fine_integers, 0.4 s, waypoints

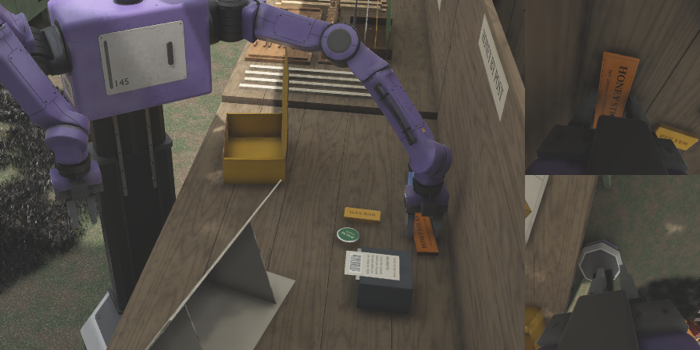R 343 -232 162, 0 0 -100, -9 -100 0, 27. L 572 514 15, 3 5 -100, -49 -87 -6, 52. Base. Camera 1474 -396 1011, -73 38 -56, 46 89 0
34317,-23182,16238,31372,-1409,-36,2665,57245,51378,1455,-29859,7850,-232,5244,0,0,0

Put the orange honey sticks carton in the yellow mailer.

34313,-23191,16236,31373,-1407,-37,2665,57213,51368,1523,-29858,7853,-227,4609,1,0,2
